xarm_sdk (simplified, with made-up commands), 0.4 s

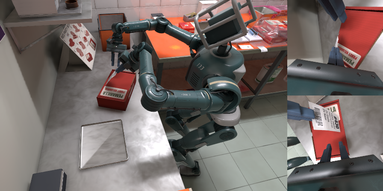R 584 -71 964, 4 46 -89, 100 -8 0, 25. L 546 26 995, 70 -5 -71, -71 6 -70, 0. Base. Camera 339 788 1588, 5 -70 -71, -99 -11 3
right.set_servo_cartesian([584.4, -70.8, 964.4, 179.9, -27.7, 85.5])
right.set_gripper_position(192)
left.set_servo_cartesian([546.5, 25.8, 994.7, -135.6, 0.2, -94.3])
left.set_gripper_position(1)
base.move(0.0, 0.0, 0.0)

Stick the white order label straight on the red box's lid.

right.set_servo_cartesian([584.4, -70.5, 964.4, 180.0, -27.7, 85.5])
left.set_servo_cartesian([541.5, -2.1, 974.4, -135.3, 0.3, -95.3])
base.move(-0.1, 0.0, 0.0)
